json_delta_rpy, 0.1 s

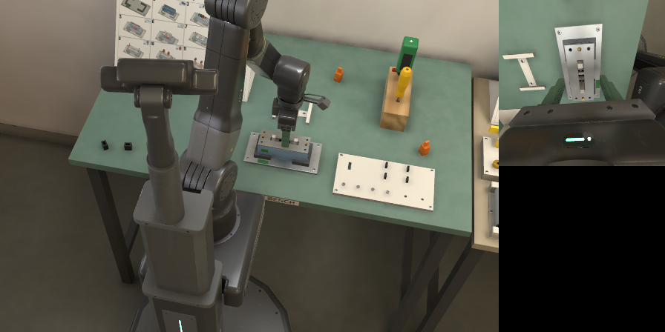R 350 -153 99, 0 -1 -100, -100 -2 0, 68. Base. Camera -758 -253 1432, 59 11 -80, 20 -98 2

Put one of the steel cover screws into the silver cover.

{"arm": {"position": {"x": -7.8, "y": -17.1, "z": 3.4}, "rotation": {"roll": 0.0, "pitch": 0.0, "yaw": 4.4}, "grip": 0.26}}
